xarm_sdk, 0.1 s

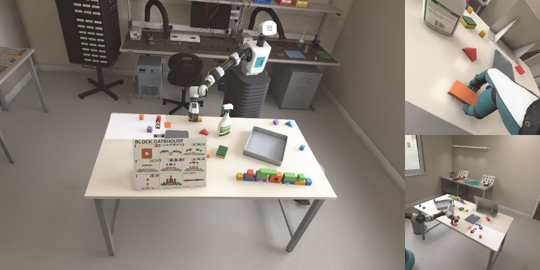R 463 -735 15, 1 -1 -100, 96 -28 1, 33, tips 15 15 124, 24 64 125, 6 63 126, -10 41 66, -22 39 59. Base. Camera 2021 -1388 1256, -70 33 -63, 35 93 10
arm.set_servo_cartesian([462.6, -735.0, 14.6, 179.4, 0.3, 74.0])
arm.set_gripper_position(291)
arm.move_thumb(14.5, 15.3, 124.2)
arm.move_index(24.2, 63.7, 125.4)
arm.move_middle(6.0, 62.6, 125.7)
arm.move_ring(-9.9, 40.6, 66.1)
arm.move_little(-21.6, 39.4, 59.2)
base.move(0.0, 0.0, 0.0)

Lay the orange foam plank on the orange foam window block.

arm.set_servo_cartesian([461.4, -734.1, 9.5, 179.9, 0.3, 74.1])
arm.set_gripper_position(157)
arm.move_thumb(15.5, 21.9, 124.2)
arm.move_index(23.2, 61.6, 125.5)
arm.move_middle(6.0, 60.3, 124.7)
arm.move_ring(-9.9, 40.5, 65.4)
arm.move_little(-21.4, 39.4, 59.2)
base.move(-0.1, 0.0, 0.0)
